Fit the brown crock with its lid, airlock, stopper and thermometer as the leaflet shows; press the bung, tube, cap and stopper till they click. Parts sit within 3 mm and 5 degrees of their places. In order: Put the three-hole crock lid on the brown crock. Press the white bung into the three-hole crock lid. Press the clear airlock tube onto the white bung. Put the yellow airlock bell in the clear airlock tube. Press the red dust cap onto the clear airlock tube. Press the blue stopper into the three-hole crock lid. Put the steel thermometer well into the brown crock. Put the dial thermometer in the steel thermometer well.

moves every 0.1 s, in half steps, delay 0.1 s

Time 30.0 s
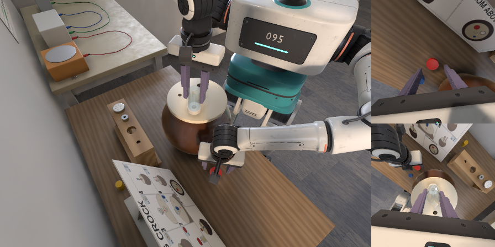C554 R503615354500600500409500542050e465541418 L524676325504598517402500520072e591585304

hold
hold
R500470500
R498440501500502500500
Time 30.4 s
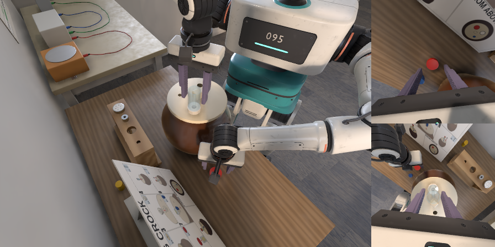C554 R503615354500600500409500542052e466541418 L524676325504598517402500520072e591585304

R491424499501516497500
R476430497505534496500
R446464490505548496500e505490509
R419508484507558496500e492506507
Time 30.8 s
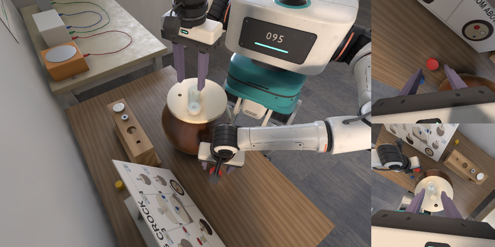C554 R499600353502600502418501557052e468538420 L524676325504598517402500520072e591585304

R403540481506568494500
R400560477506572494500
R403570472504574494500e468546491
R407572465502574493500e464556486
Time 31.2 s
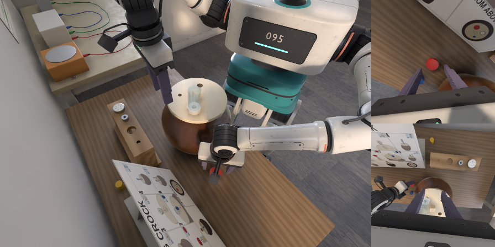C554 R479609349509599504457500590052e464542421 L524676325504598517402500520072e591585304

R412574455501574491500e467562477
R419574444499574492500e477556468
R426572433498574492500
R429570424498574492500e495552451
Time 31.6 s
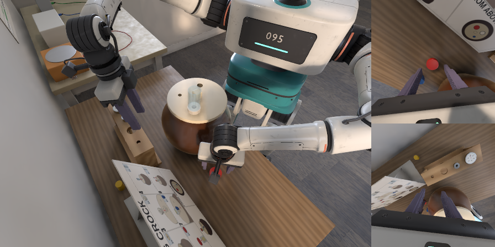C554 R460625338517598498513500599052e457554415 L524676325504598517402500520072e591585304

R434574418496576493500e497560446
R440578417494576496500
R447584420492574496500
R453592427490574495500
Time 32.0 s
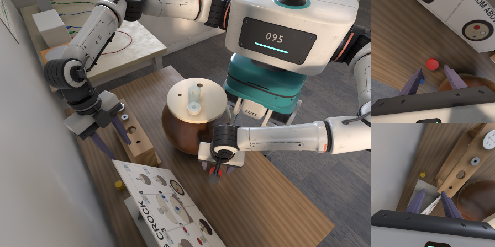C554 R446642322518597486565499576052e457567403 L524676325504598517402500520072e591585304

R463602443491574497500
R472604459491568497500
R486586475491548499500
R496562489494528500500
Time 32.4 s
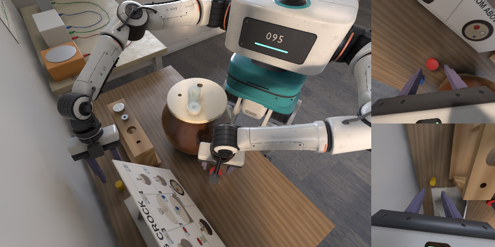C554 R438663311511596473594499534052e458578397 L524676325504598517402500520072e591585304

R501532496496512501500
hold
R502500499
R502500499
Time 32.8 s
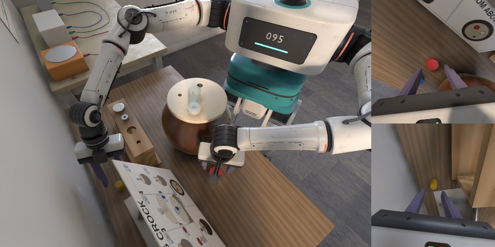C554 R438669310508595470597500526052e457581397 L524676325504598517402500520072e591585304

R502504499
R501518497
R501534496
R501540497
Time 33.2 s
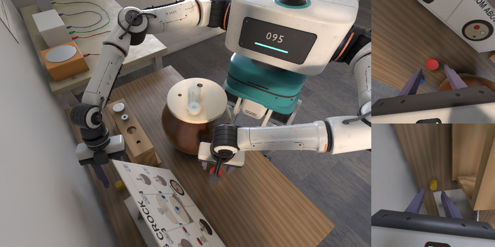C554 R438672310508595470596500526052e457582397 L524676325504598517402500520072e591585304

R502536499
R502520499
R499506498
hold
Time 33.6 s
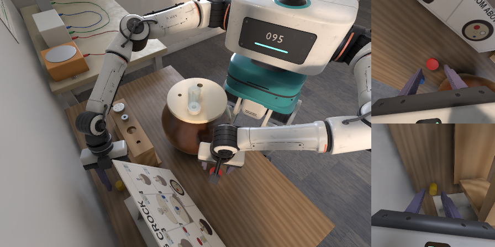C554 R438678310508595470596500526052e458587395 L524676325504598517402500520072e591585304

R500500500500500500460
R500500500500500500460
R500500500500500500460
hold
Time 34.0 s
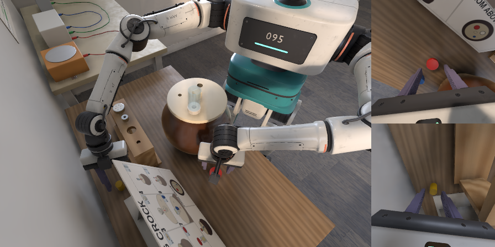C554 R438678310508595470596500526052e458587395 L524676325504598517402500520072e591585304

hold
R500500500500500500469
hold
hold
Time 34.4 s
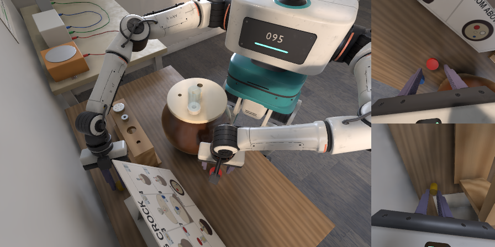C554 R438678310508595470596500526024e458587395 L524676325504598517402500520072e591585304

hold
hold
hold
hold
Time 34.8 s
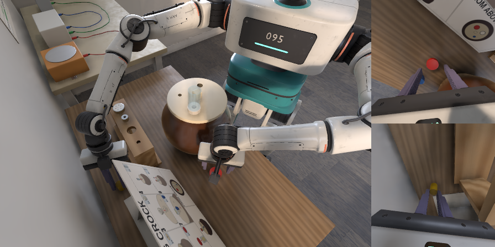C554 R438678310508595470596500526024e458587395 L524676325504598517402500520072e591585304

R501470502500494500500
R501436504500488500500
R506404506500480500500
R512388511502472499500
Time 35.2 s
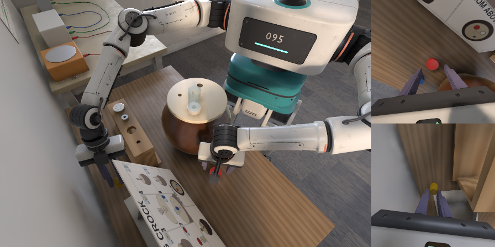C554 R439669310510595470595500532024e457583397 L524676325504598517402500520072e591585304

R517380520502470499500
R524382530502470499500
R533390544500468500500
R541398556499468498500e492440555
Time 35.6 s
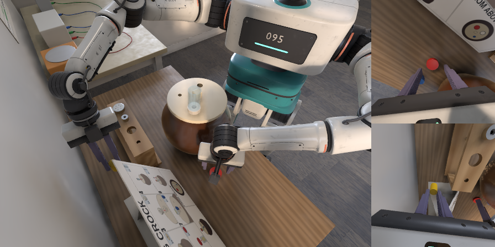C554 R443643315516595473585501553024e456571403 L524676325504598517402500520072e591585304

R550410570501468497500e492448566
R561420577502468499500
R569430579502468499500
R575432577503468497500
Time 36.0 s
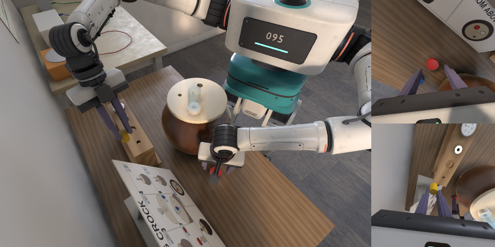C554 R455624330521595477570502572024e454560418 L524676325504598517402500520072e591585304

R583434568503468497500
R590432559502468499500
R596432549502468499500
R599434540501470497500e518466509
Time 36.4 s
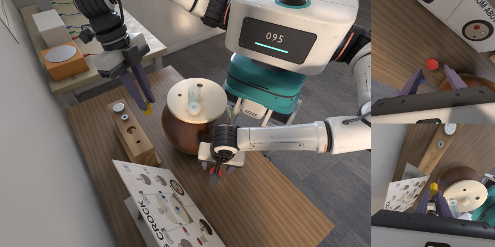C554 R473609345526595483551501586024e454554430 L524676325504598517402500520072e591585304

R605436531501470497500
R605438527502468499500
R600452523502472499500
R586470519501476497500
